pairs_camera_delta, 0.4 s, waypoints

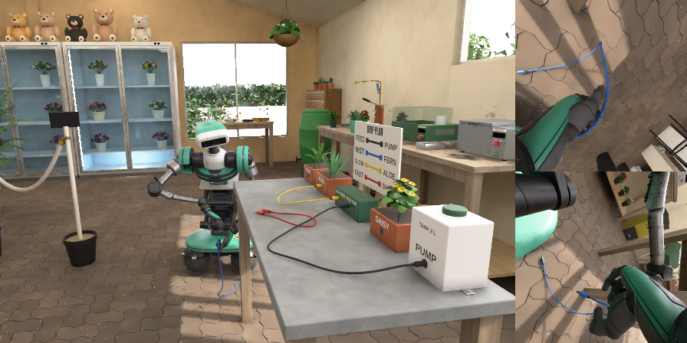R -287 406 2435, -3 96 -27, 100 3 -3, 19, tips 17 23 107, 17 70 108, 6 43 75, -10 40 66, -21 39 60. L -281 447 2271, -99 10 -3, -10 -99 -8, 0, tips 59 -99 79, 22 -55 81, 5 -55 86, -12 -52 87, -30 -53 78. Base. Camera 1324, -2 -98 -21

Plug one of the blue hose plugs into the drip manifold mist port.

R: position x=+4 y=+8 z=-3 rotation rx=-0.7 ry=+1.0 rz=+0.2 thumb thumb_x=+0 thumb_y=+0 thumb_z=+0 index index_x=+0 index_y=+0 index_z=+0 middle middle_x=-1 middle_y=+1 middle_z=+0 ring ring_x=+0 ring_y=+0 ring_z=+1 little little_x=+0 little_y=+0 little_z=+0 | L: position x=+0 y=+0 z=+0 thumb thumb_x=+0 thumb_y=+0 thumb_z=+0 index index_x=+0 index_y=+0 index_z=+0 middle middle_x=+0 middle_y=+0 middle_z=+0 ring ring_x=+0 ring_y=+0 ring_z=+0 little little_x=+0 little_y=+0 little_z=+0 | base forward=+0 left=+0 turn_left=+0.0
